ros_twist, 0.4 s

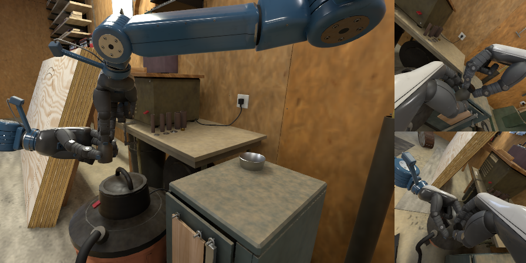R 593 101 174, -10 9 -99, 92 39 -5, 16, tips 21 44 177, 34 82 178, 9 81 178, -15 61 79, -31 59 72. L 589 108 125, -34 -91 -23, -94 33 10, 32, tips 21 -38 176, 34 -91 178, 9 -93 178, -14 -59 80, -31 -59 73. Camera 53 -195 345, 96 5 -26, 6 -100 3

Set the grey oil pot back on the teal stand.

right_twist: {linear: {x: -0.001, y: 0.002, z: 0.001}, angular: {x: -0.02, y: 0.02, z: -0.58}}
right_gripper: {position: 0.000}
right_thumb: {thumb_x: 0.003, thumb_y: 0.017, thumb_z: -0.008}
right_index: {index_x: -0.001, index_y: -0.009, index_z: -0.005}
right_middle: {middle_x: 0.000, middle_y: -0.011, middle_z: -0.006}
right_ring: {ring_x: 0.000, ring_y: 0.000, ring_z: 0.000}
right_little: {little_x: 0.000, little_y: 0.000, little_z: 0.000}
left_twist: {linear: {x: 0.000, y: 0.000, z: 0.000}, angular: {x: 0.00, y: 0.00, z: 0.00}}
left_gripper: {position: 0.017}
left_thumb: {thumb_x: 0.000, thumb_y: 0.000, thumb_z: 0.000}
left_index: {index_x: 0.000, index_y: 0.000, index_z: 0.000}
left_middle: {middle_x: 0.000, middle_y: 0.000, middle_z: 0.000}
left_ring: {ring_x: 0.001, ring_y: -0.004, ring_z: -0.002}
left_little: {little_x: -0.001, little_y: -0.002, little_z: -0.002}
